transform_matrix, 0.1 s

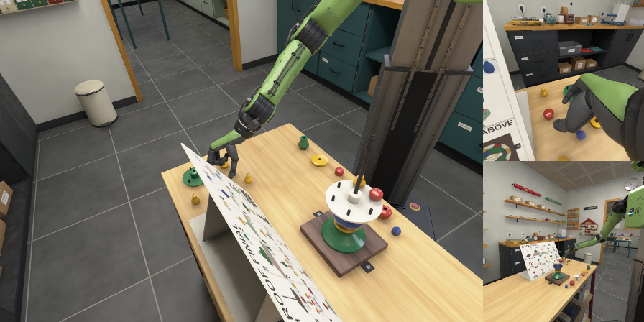R 453 -571 823, 50 5 -86, 10 -99 0, 25, tips 15 19 125, 15 75 126, 6 44 75, -10 40 66. Camera 975 -286 1403, -68 -28 -67, -31 95 -8
matrix: 0.860 0.104 0.500 0.453 0.089 -0.995 0.053 -0.571 0.503 -0.001 -0.864 0.823; gripper: 0.025; thumb: 0.015 0.019 0.125; index: 0.015 0.075 0.126; middle: 0.006 0.044 0.075; ring: -0.010 0.040 0.066

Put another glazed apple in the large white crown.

matrix: 0.857 0.130 0.499 0.470 0.111 -0.992 0.066 -0.572 0.503 -0.001 -0.864 0.811; gripper: 0.027; thumb: 0.015 0.018 0.124; index: 0.015 0.076 0.126; ring: -0.010 0.040 0.065
